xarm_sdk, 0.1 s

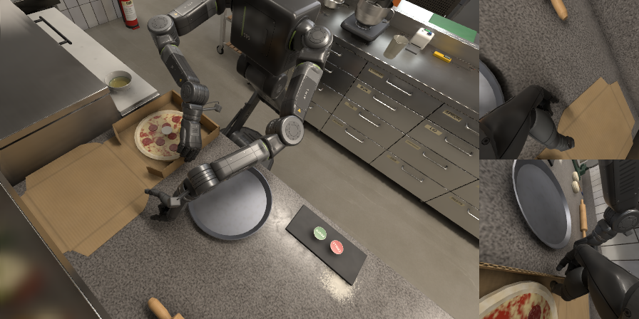R 534 140 54, 45 -17 -88, 35 94 -1, 12, tips 16 29 124, 15 67 125, 6 43 75, -10 40 66, -21 39 60. L 726 224 54, 46 -79 -40, -33 -57 76, 54, tips 15 1 124, 15 -93 127, 6 -44 74, -10 -40 66, -21 -39 60. Base. Camera 756 532 765, -43 -30 -85, -71 69 12
right.set_servo_cartesian([534.2, 139.7, 54.1, -179.6, 28.6, 159.7])
right.set_gripper_position(104)
right.move_thumb(15.5, 28.6, 124.1)
right.move_index(15.4, 67.4, 125.0)
right.move_middle(6.3, 43.4, 74.5)
right.move_ring(-9.8, 40.2, 66.0)
right.move_little(-21.3, 39.0, 59.7)
left.set_servo_cartesian([726.2, 224.5, 54.5, 117.7, -31.3, 14.8])
left.set_gripper_position(482)
left.move_thumb(15.0, 0.9, 124.3)
left.move_index(15.1, -93.3, 127.1)
left.move_middle(5.9, -43.8, 73.9)
left.move_ring(-9.6, -40.3, 66.0)
left.move_little(-21.0, -39.0, 59.7)
base.move(0.0, 0.0, 0.0)

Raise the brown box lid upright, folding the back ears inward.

right.set_servo_cartesian([533.7, 140.3, 49.5, -179.7, 28.6, 159.6])
right.set_gripper_position(102)
right.move_thumb(15.5, 27.6, 124.2)
right.move_index(15.4, 66.4, 125.0)
right.move_middle(6.8, 43.5, 73.9)
right.move_ring(-10.4, 40.2, 66.0)
right.move_little(-20.9, 39.0, 60.2)
left.set_servo_cartesian([726.3, 223.9, 51.0, 117.7, -31.3, 14.8])
left.set_gripper_position(448)
left.move_thumb(15.0, -0.1, 124.3)
left.move_index(15.1, -100.3, 125.1)
left.move_middle(5.8, -43.9, 73.8)
left.move_ring(-10.6, -40.3, 66.1)
left.move_little(-21.6, -39.1, 58.9)
base.move(0.0, -0.2, 0.0)
